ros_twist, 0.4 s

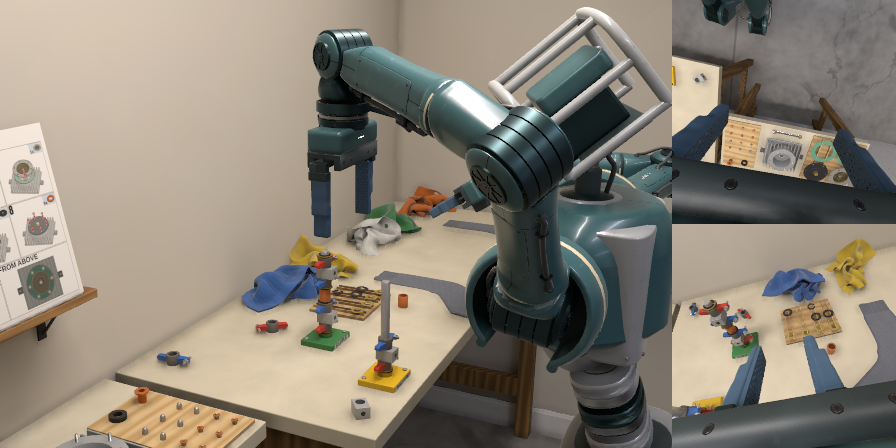R 417 -441 1113, 83 1 -56, 0 -100 -1, 41. L 286 302 1308, 0 0 -100, 0 100 0, 110. Base. Camera -173 1224 1605, 44 -85 -29, -89 -45 0

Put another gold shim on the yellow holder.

right_twist: {linear: {x: 0.000, y: 0.000, z: 0.000}, angular: {x: 0.00, y: 0.00, z: 0.00}}
right_gripper: {position: 0.041}
left_twist: {linear: {x: 0.000, y: 0.000, z: 0.000}, angular: {x: 0.00, y: 0.00, z: 0.00}}
left_gripper: {position: 0.110}
cmd_vel: {linear: {x: 0.025, y: -0.167}, angular: {z: -0.008}}
